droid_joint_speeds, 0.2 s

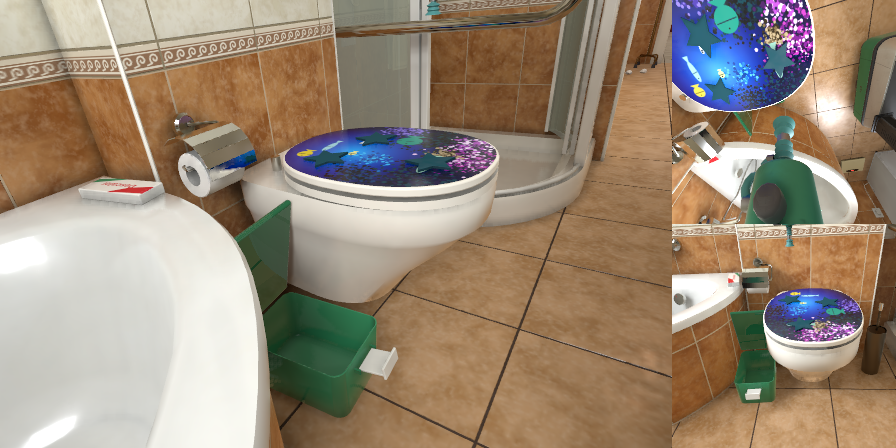R joints -69 93 138 121 0 -93 69, 318 688 710, 0 0 -100, 0 -100 0, 40. Torso joints 360. Camera -355 414 735, 70 53 -47, 56 -82 -9

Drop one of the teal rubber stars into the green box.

[0.00, 0.00, 0.000, 0.000, 0.00, 0.00, 0.00, 0.00, 0.000]
